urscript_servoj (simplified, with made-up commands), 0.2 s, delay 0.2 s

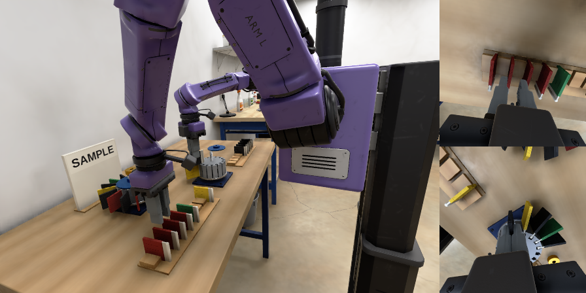R joints 106 14 77 91 -45 -97 28, 471 21 982, 0 0 -100, 96 -26 0, 5. L joints 169 34 -7 134 -39 -48 49, 364 320 944, 0 -1 -100, 15 -99 1, 19. Torso joints 749. Base. Camera 13 627 1231, 48 -83 -29, -88 -48 -7
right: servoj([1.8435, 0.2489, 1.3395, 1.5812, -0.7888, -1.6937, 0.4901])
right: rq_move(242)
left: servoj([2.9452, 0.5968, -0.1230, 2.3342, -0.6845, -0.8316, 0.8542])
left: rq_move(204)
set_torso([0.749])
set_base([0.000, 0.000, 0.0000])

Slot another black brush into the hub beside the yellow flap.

right: servoj([1.8392, 0.2377, 1.3378, 1.5775, -0.7955, -1.6898, 0.4865])
right: rq_move(255)
left: servoj([2.9548, 0.6080, -0.1347, 2.3343, -0.6948, -0.8515, 0.8530])
set_base([0.000, 0.000, 0.0003])
